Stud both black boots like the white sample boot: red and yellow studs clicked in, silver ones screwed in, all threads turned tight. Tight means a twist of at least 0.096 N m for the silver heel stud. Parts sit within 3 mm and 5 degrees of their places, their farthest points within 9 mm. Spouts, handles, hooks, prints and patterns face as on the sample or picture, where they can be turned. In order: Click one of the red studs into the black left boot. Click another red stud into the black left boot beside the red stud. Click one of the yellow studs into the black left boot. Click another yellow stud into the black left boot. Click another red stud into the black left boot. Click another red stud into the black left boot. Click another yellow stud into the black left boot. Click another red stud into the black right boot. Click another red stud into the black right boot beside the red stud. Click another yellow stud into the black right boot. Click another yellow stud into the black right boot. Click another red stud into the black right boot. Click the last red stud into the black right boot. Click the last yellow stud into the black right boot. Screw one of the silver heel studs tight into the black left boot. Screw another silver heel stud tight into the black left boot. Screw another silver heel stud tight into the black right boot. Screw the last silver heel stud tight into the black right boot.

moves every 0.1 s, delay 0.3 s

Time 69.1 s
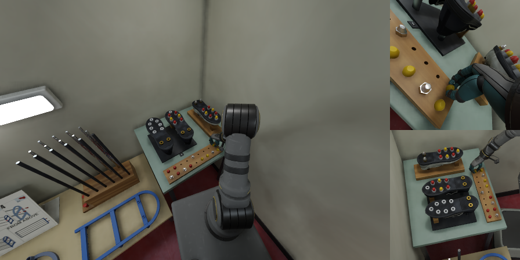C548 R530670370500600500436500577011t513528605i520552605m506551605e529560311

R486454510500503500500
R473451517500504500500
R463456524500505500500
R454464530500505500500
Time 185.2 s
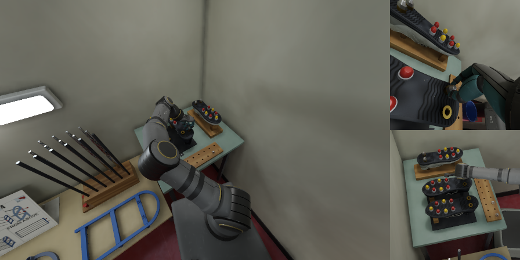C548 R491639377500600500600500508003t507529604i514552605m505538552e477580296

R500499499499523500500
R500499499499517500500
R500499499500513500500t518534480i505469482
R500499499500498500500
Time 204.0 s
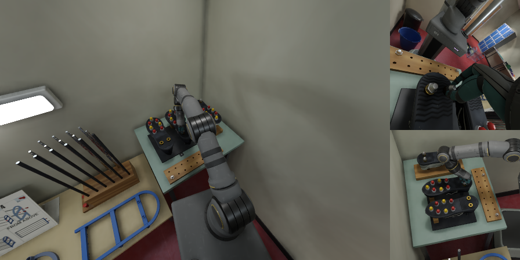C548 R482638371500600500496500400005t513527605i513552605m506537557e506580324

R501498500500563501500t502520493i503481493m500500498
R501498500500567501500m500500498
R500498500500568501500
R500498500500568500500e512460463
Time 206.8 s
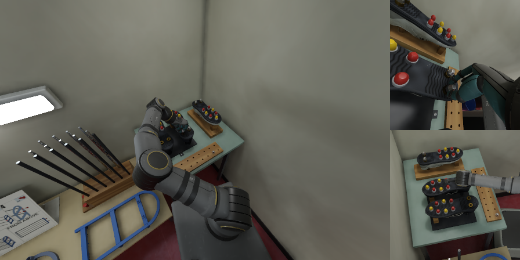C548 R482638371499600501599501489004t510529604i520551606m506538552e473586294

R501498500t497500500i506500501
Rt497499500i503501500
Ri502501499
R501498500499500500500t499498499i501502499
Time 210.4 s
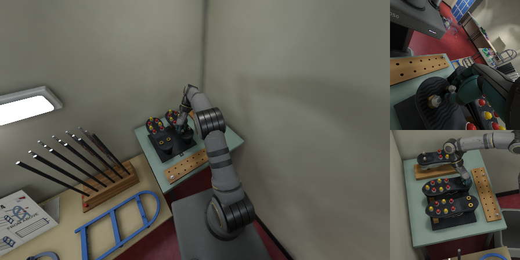C548 R483638371500600500463500407014t512521604i513558605m505537562e509575322

Rt500504500i500494500
Rt500501500i500497499
Rt501508498i502491497m500500498
Rt502515495i503485494m500500497
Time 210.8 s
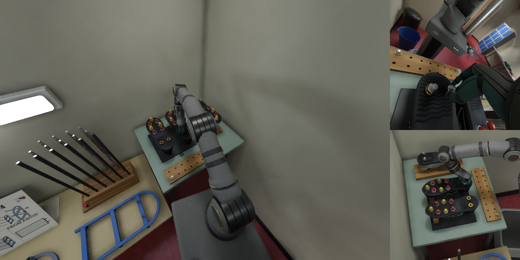C548 R482638371500600500496500400007t513525605i513553606m505537562e506580324

Rt502518493i503482492
R501499500i503482493m500500497
R501499500500502500500t501518494i503482493m500500497
R501499500500518500500
R501499500500540500500t502518494m500500497
R501499500500559500500
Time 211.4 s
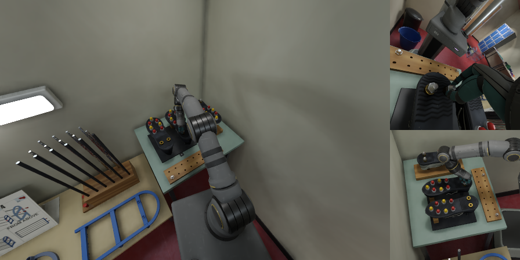C548 R482638371500600501496501400005t513527604i514551605m505537559e506580324

R501499500500566500500e517463477
R501499500500568501500m500500498
R501499500500568501500
R501499500500568501500
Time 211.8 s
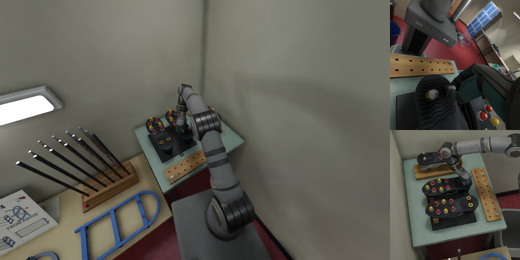C548 R482638371501600501451501413005t511527604i515551605m505537556e512571320

R501499500500568500500t505518494m500501498
R500499500500567500500
R501499500500567500500
R501499500500566500500
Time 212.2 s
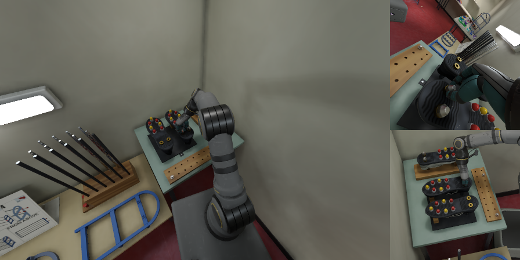C548 R482638371500600500403500477005t511527604i515551605m505537554e516558307

R501500499500564500500
R501500499500557500500
R500500499501549500500e490495475
R500500500501542500500
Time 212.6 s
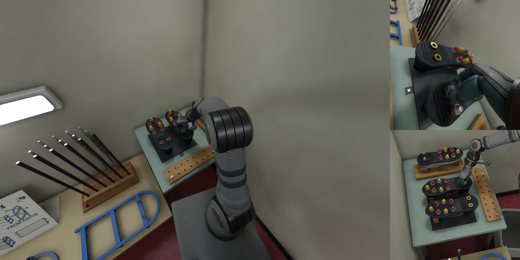C548 R483638371501600499416501554005t512527604i515552605m505538553e519550292

R499500500500539499500
R499501500500541499500
R499500500500545499500
R500499500501550498500
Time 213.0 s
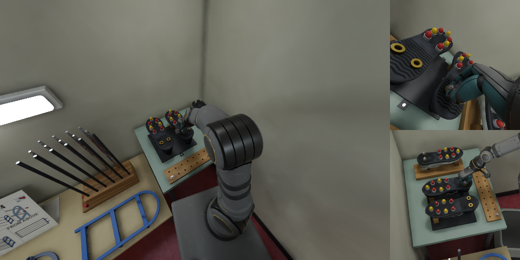C548 R483638371499600499461501592005t513528604i515552606m505538553e514549284

R500498501501557498500t505516494
R499498501501562498500
R499499501500566498500
R499499501500567499500
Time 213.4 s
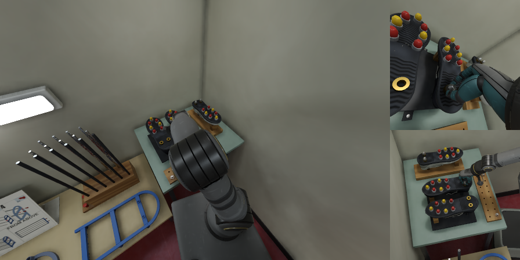C548 R483638371498600499516501599005t514528604i515552606m505538553e492558275

R499499501500568499500
R499499501500568499500
R500500501499568499500
R500500501499568500500
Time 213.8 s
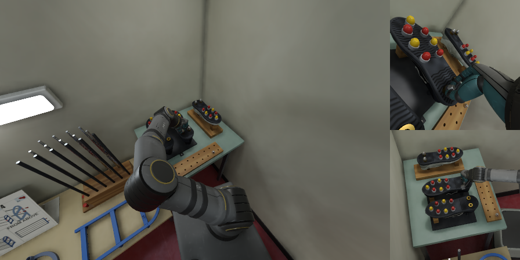C548 R483638371499600500581501559005t515527604i514552605m505538553e474577279

R500500501499568500500
R501499501499559500500t502511497i501488496
R501499501499537500500t500502500i500498500
R501499501499517500500t500499500i500501500
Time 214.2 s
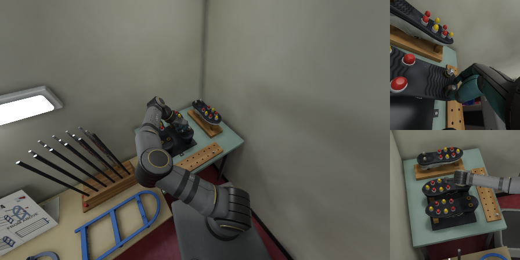C548 R483638371499600501598501481005t515527604i514552605m505538553e474589299

Rt501499500i500501500
Rt501498500i500502500
R501499500t501498500i500502500
R501498500500491500500t501496500i501504500
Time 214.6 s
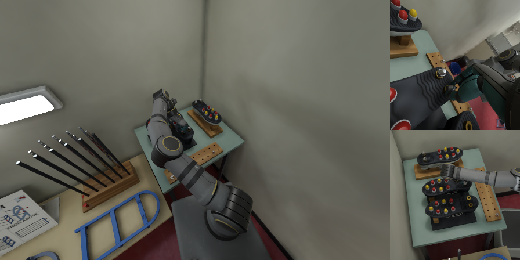C548 R483638371500600501581500441008t513525605i514553606m505538553e478591308

R500498500500471500500t500497500i500503500
R500498500500450500500m500499504e479486454
R500499500500437500500t499500500i499500500m500500505
R501499500500432500500m500500505
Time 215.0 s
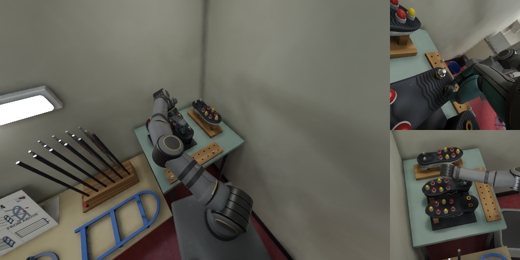C548 R483638371500600500582500442011t514523605i514556606m505538553e478591308

R501499500500431499500t499500500i499500500m500500505
R501499500500431499500t499500500m500500503
R501499500501431499500
R501500500500432500500m500500502
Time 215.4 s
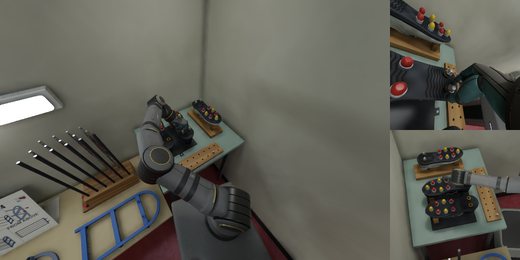C548 R483638371499600500599501514013t514521605i514557606m505538558e472582286

R501500499500432500500
R501501500500436500500
R501501500501443500500
R501501501501450500500m500499501
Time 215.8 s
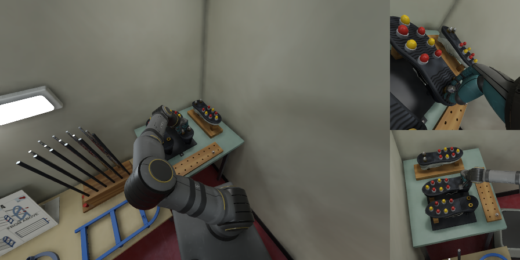C548 R483638371500600499557501582013t513521605i513557606m505537561e484564274

R500500501500455501500
R500498501500459501500
R501496502501462501500
R501496501501464500500
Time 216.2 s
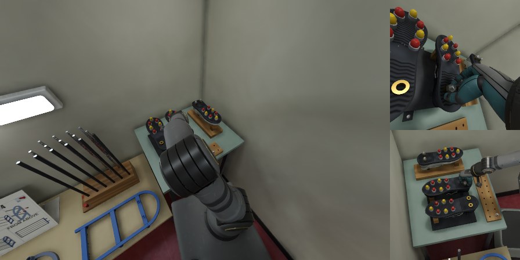C548 R483639371501600499492501600013t513521605i513557606m505537562e507551281

R501498501500461500500
R499499500499452500500
R499499501500443501500e498510529
R500499502500437501500
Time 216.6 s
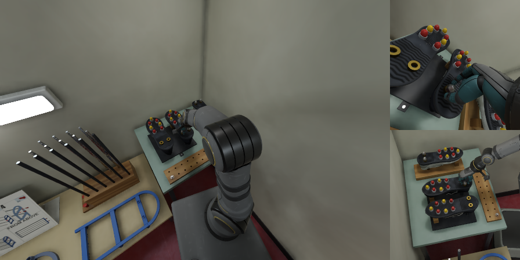C548 R483638371501600500449501586013t513521605i513557606m505536562e519549287

R500500501500433501500
R501501501500432500500
R501501500499432500500
R502501500499432500500
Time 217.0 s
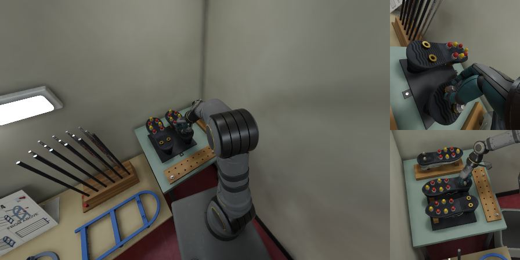C548 R482637371501600500407501536013t513521605i513557606m505536562e517553299

R501501500499433500500
R501501500499433500500
R500500500499433500500e481541530
R501500500500432500500
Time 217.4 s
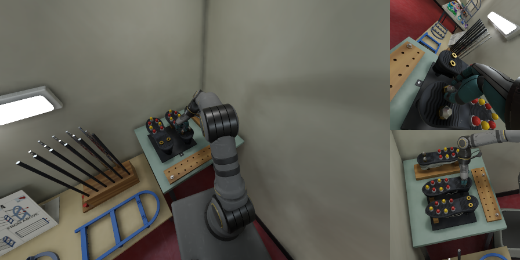C548 R482638371501600501406501466013t513521605i513557606m505536562e515561311

R500500500500439500500t500505500i500494500
R500500500500459500500t500506500i500493500
Ri500493500
Rt499505500
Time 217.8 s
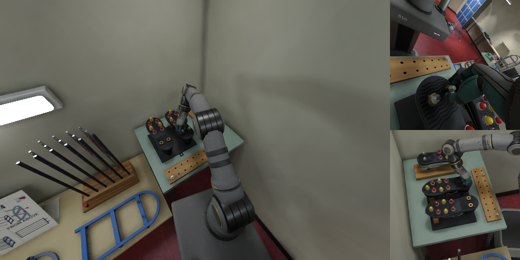C548 R483638371500600501470501404013t513522605i513557606m505536562e508578323

Rt500505498i501492497
R500500500500500500500t501513496i503485495m500500498
Rt502519492i504479491m500500497
Rt502519493
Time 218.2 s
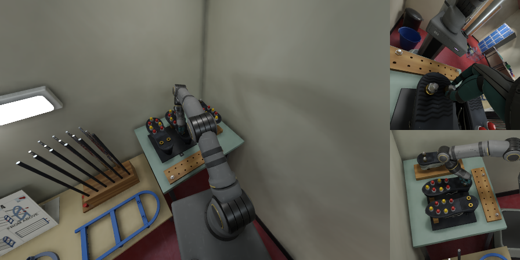C548 R482638371500600500496500400006t513526605i513552606m505536562e506580324

R501499500500507500500t503524490i503475488m500500497
R502499500500526500500t505534482i502466479m500500497
R501499500500547500500t507534482i503466479
R500499500500561500500t508535481m500500497e518467482
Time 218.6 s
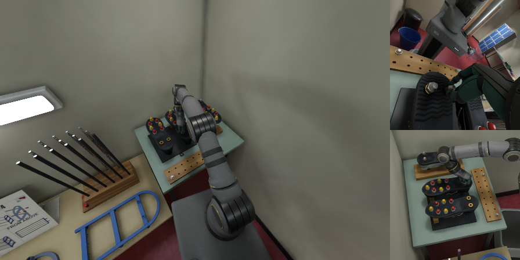C548 R482638371500600500495500400004t511527604i517550606m505536559e506580324

R500499500500565500500
R500499501500566501500
R501499501500566501500m500500498
R501499500500566501500
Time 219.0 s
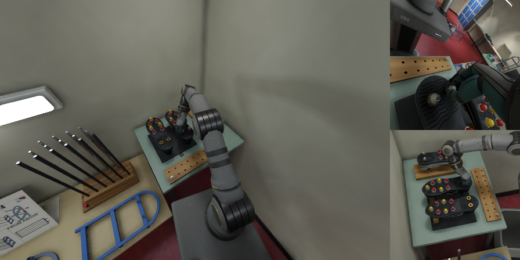C548 R482638371501600500437501422004t512527604i514550605m505537556e512571319

R501499500500566500500
R501499500500565500500m500501499
R501499500500565500500
R501499500500565500500
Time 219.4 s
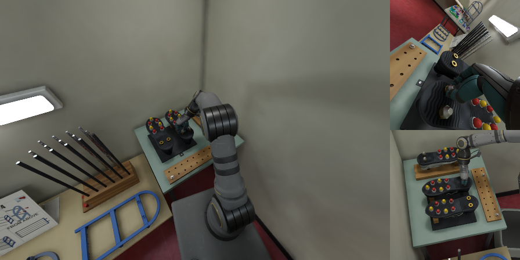C548 R482638371500600500402500481004t512527604i514550605m505537554e516561310

R501499500500563499500
R501499500500555499500e495491469
R501500500501546499500
R501500500501540500500
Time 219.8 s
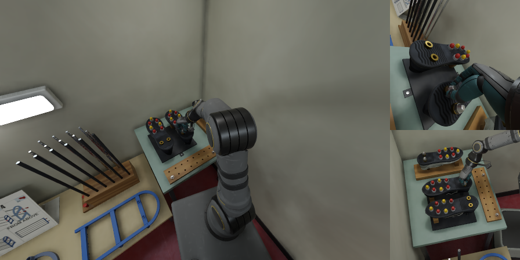C548 R483638371500600499423501564004t512528604i513551606m505537553e519550292

R500500500500539500500
R500500500500539499500
R500500500500539498500
R501499500501544498500
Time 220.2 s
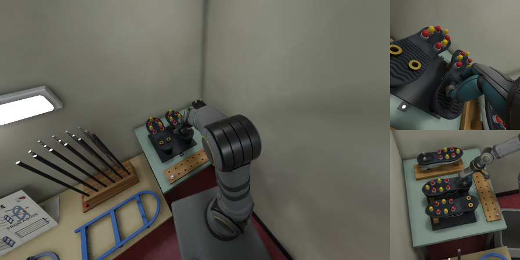C548 R483639371499600499467501594004t512528604i513551606m505537553e515549284

R501499500501553498500e422541473
R500499500500561498500
R500499500500564498500
R500499500500559499500
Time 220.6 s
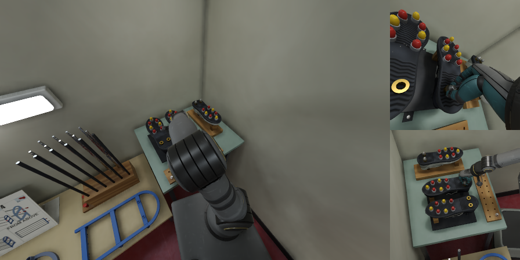C548 R483639371498600499519501598004t513528604i513551606m505537553e495556276

R500499500500548499500
R500499500500538499500
R500499500500532499500
R501499500500531500500
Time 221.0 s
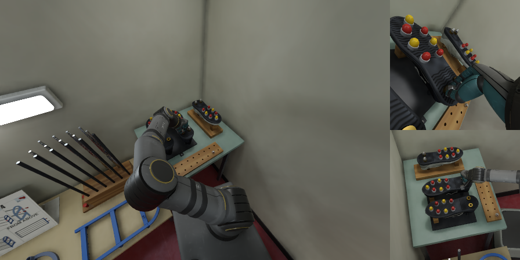C548 R483638371499600500578501562004t513528604i513551606m505537553e476574277

R501499500500531500500
R501499499500531500500t510534481i507465479m500500499
R501499499499531500500
R501499499499531500500
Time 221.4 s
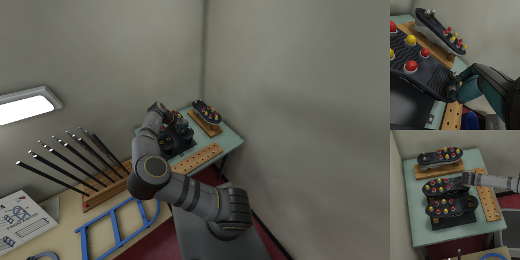C548 R483639371500600500596500528004t509528604i514551606m505537553e472581284

R501499499499531501500
R501499499500527500500
R501499498500521501500t514534481
R501499499500500500500
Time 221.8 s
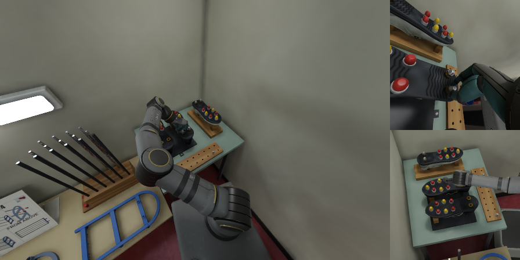C548 R483639371500600500600500491003t508528604i514551606m505537552e473587294

Rt517535480
R500499499
hold
Rt518535480
